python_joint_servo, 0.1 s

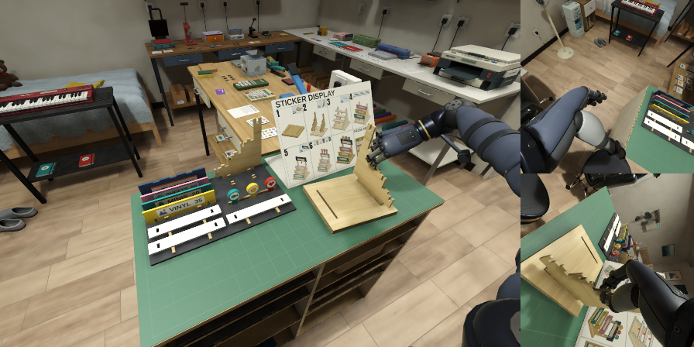R joints 62 73 -57 55 127 -83 -125, 536 -553 134, 49 4 -87, -2 100 3, 1, tips 15 39 124, 23 55 125, 6 55 125, -10 43 56, -22 42 51. L joints 73 93 -29 131 100 -95 108, 376 333 361, 24 -58 -78, -59 -72 36, 96, tips 15 12 123, 21 -106 124, 4 -106 125, -13 -107 122, -28 -104 102. Torso joints 704. Base. Head -20 41. Camera 129 -29 573, 71 -25 -66, -34 -94 0
right.servo_j([1.084, 1.277, -1.003, 0.954, 2.219, -1.445, -2.175])
right.gripper.move(0.001)
right.move_thumb(0.015, 0.039, 0.124)
right.move_index(0.023, 0.055, 0.125)
right.move_middle(0.006, 0.055, 0.125)
right.move_ring(-0.010, 0.043, 0.056)
right.move_little(-0.022, 0.042, 0.051)
left.servo_j([1.273, 1.631, -0.508, 2.279, 1.751, -1.662, 1.879])
left.gripper.move(0.096)
left.move_thumb(0.015, 0.012, 0.123)
left.move_index(0.021, -0.106, 0.124)
left.move_middle(0.004, -0.106, 0.125)
left.move_ring(-0.013, -0.107, 0.122)
left.move_little(-0.028, -0.104, 0.102)
torso.move(0.704)
base.move(0.000, 0.000, 0.000)
head.move(-0.345, 0.720)

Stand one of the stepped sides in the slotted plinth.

right.servo_j([1.087, 1.261, -1.004, 0.932, 2.211, -1.448, -2.183])
right.gripper.move(0.000)
right.move_thumb(0.015, 0.051, 0.120)
right.move_index(0.022, 0.049, 0.123)
right.move_middle(0.006, 0.049, 0.122)
right.move_ring(-0.010, 0.042, 0.056)
right.move_little(-0.022, 0.041, 0.051)
left.servo_j([1.272, 1.624, -0.507, 2.278, 1.747, -1.666, 1.881])
